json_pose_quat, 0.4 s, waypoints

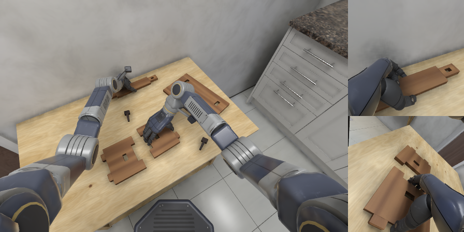R 437 58 13, -3 3 -100, -57 82 4, 96, tips 16 -13 122, 21 111 122, 4 110 123, -13 110 120, -28 103 103. L 729 224 15, 25 -43 -87, -87 -49 0, 29, tips 16 -16 125, 13 -76 125, 6 -44 68, -10 -40 60, -21 -40 54. Base. Head 0 57. Camera 104 0 689, 54 0 -84, 0 -100 0
{"right": {"position": [0.437, 0.058, 0.013], "rotation": [0.009, 0.297, -0.955, -0.017], "gripper": 0.096, "thumb": [0.016, -0.013, 0.122], "index": [0.021, 0.111, 0.122], "middle": [0.004, 0.110, 0.123], "ring": [-0.013, 0.110, 0.120], "little": [-0.028, 0.103, 0.103]}, "left": {"position": [0.729, 0.224, 0.015], "rotation": [0.128, 0.835, -0.487, 0.224], "gripper": 0.029, "thumb": [0.016, -0.016, 0.125], "index": [0.013, -0.076, 0.125], "middle": [0.006, -0.044, 0.068], "ring": [-0.010, -0.040, 0.060], "little": [-0.021, -0.040, 0.054]}, "base": [0.000, 0.000, 0.000], "head": [-0.001, 0.995]}

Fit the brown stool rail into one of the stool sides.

{"right": {"position": [0.438, 0.053, 0.057], "rotation": [0.106, 0.185, -0.977, -0.030], "gripper": 0.093, "thumb": [0.015, 0.024, 0.125], "index": [0.021, 0.085, 0.128], "middle": [0.005, 0.096, 0.125], "ring": [-0.012, 0.103, 0.122]}, "left": {"position": [0.729, 0.224, 0.032], "rotation": [0.130, 0.833, -0.489, 0.222], "gripper": 0.014, "thumb": [0.016, -0.034, 0.122], "index": [0.018, -0.057, 0.122], "middle": [0.006, -0.044, 0.064], "ring": [-0.010, -0.041, 0.056], "little": [-0.021, -0.041, 0.052]}}
